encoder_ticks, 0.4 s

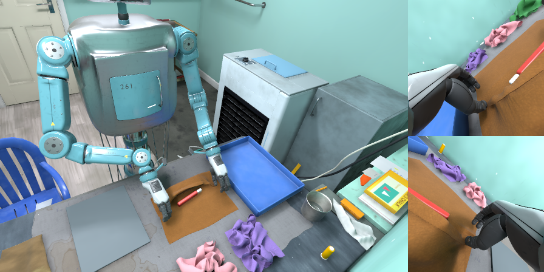R joints 36 20 -72 89 -15 -66 79, 490 -61 23, 25 0 -97, 97 0 25, 33, tips 15 23 124, 21 71 126, 4 72 126. L joints 5 17 -23 99 -9 -47 34, 486 197 22, 25 0 -97, -97 0 -25, 34, tips 15 -23 124, 21 -72 125, 4 -72 125. Torso joints 387. Base. Camera 945 -253 814, -62 46 -64, 53 84 9
2453,2271,1225,3066,1881,1302,2947,33,15,23,124,21,71,126,4,72,126,2108,2246,1790,3174,1941,1514,2435,34,15,-23,124,21,-72,125,4,-72,125,387,0,0,2048

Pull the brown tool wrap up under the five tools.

2465,2286,1232,3100,1909,1293,2917,18,16,31,123,21,65,124,4,68,125,2119,2270,1783,3207,1984,1487,2412,26,16,-27,124,21,-68,125,4,-70,125,387,0,0,2048
